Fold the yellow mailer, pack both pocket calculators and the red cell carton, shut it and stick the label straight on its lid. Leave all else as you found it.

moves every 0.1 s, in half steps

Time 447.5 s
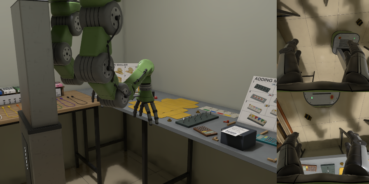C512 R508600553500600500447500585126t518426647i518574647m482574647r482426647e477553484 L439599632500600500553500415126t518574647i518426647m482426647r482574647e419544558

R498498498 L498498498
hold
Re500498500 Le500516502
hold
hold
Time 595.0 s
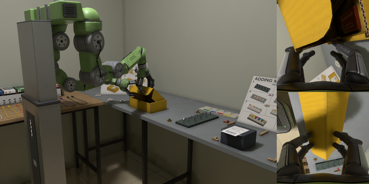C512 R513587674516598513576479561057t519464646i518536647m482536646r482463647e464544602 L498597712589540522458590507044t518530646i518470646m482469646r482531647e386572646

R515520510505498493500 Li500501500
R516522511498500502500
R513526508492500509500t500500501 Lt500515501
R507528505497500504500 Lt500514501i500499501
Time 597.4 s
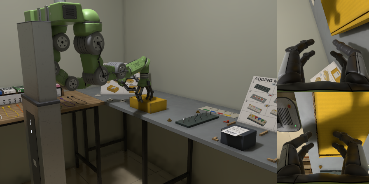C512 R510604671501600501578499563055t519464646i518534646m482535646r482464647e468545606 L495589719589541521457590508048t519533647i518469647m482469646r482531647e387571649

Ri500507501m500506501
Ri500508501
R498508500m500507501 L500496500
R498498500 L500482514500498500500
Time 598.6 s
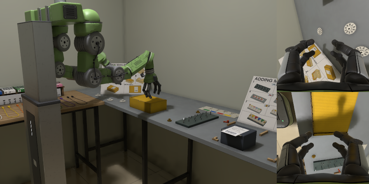C512 R526592656515597519571476566057t519464646i518537647m482536647r482464647e466549591 L462585750556578528433562459046t518531647i518469647m482469646r482531647e392557664

R599488386534486467500 L388502593464460545500
R599490388534488467500 L390502594467460543500
R597490390534488467500 L392504592467462543500
R599492388534486467500 L399504587469464540500
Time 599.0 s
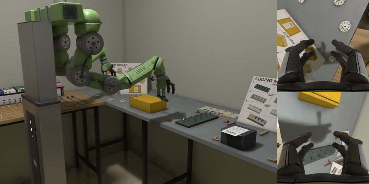C512 R548589633533583546555444562057t519464646i518537647m482536647r482464647e461559574 L438586769523596515436526428046t518531647i518469647m482469646r482531647e396541685

R601492387534486467500 L408502580472466536500
R596492392531488469500 L422500566477472531500
R587492403529490470500 L437498551482478525500
R572494416525492474500 L463498528491488517500
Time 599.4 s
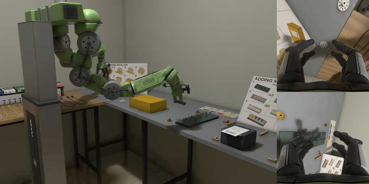C512 R567587615542564565537423552057t519464646i518537647m482536646r482464647e466564565 L422587781503600501447502415046t518531647i518469647m482469646r482531647e398524706

R557494434519494481500 L487498508
R533496461512496488500
R511498484 L501498496500500500500
hold
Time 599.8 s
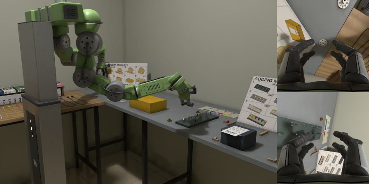C512 R575587606545553572528415545057t519464646i518537647m482536646r482464647e471565562 L421587782500600500449500414046t518531647i518469647m482469646r482531647e398523708

hold
hold
hold
B500498497
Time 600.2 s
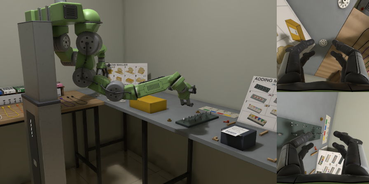C512 R575586606545553572528415545057t519464646i518537647m482536646r482464647e471565562 L421587782500600499449499414046t518531647i518469647m482469646r482531647e399522708

B498489485
B495477468
B492465453
B490456442
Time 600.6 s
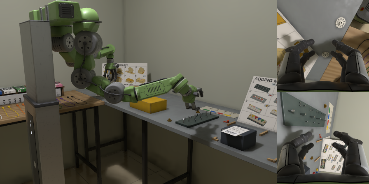C512 R581586578553553566533415542057t519464646i518537647m482536646r482464647e472565547 L446588769500600499440499420046t518531647i518469647m482469646r482531647e413522699

B488451434
B488451433
B489454437
B491461447
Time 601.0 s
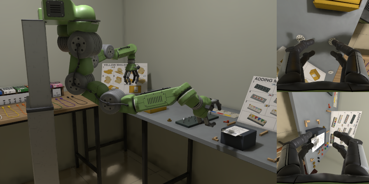C512 R585587520564553555540415534057t519464646i518537647m482536646r482464647e471565513 L490586734499600500426500433046t518531647i518469647m482469646r482531647e443522674

B493471460
B496484477
hold
hold
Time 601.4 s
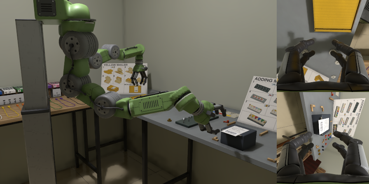C512 R583587504568553551542415532057t519464646i518537647m482536646r482464647e469565500 L500587723499600500422499437046t518531647i518469647m482469646r482531647e454523663

hold
hold
hold
hold
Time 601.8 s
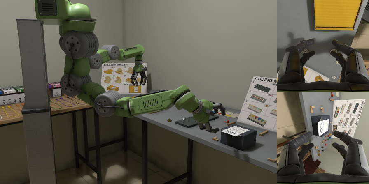C512 R583586505568553551542415532057t519464646i518537647m482536646r482464647e469565500 L500587724500600500422499437046t518531647i518469647m482469646r482531647e453522663

hold
hold
hold
R507518507506500491500t500502500i500498500m500498500r500502500
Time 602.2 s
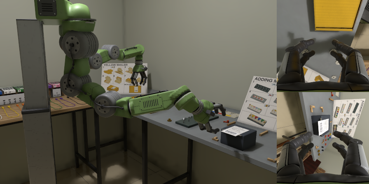C512 R583587505568552551541415532057t519464646i518537647m482536646r482464647e469565500 L500587724500600500422499437046t518531647i518469647m482469646r482531647e453522663

R516540511513500480500t500508500i500492500m500492500r500505500
R522558514521500473500t500506500i500494500m500495500r500505500
R526566514523500469500t500505500i500495500m500495500r500505500
R522560512521502471500t500504500i500495500m500495500r500505500
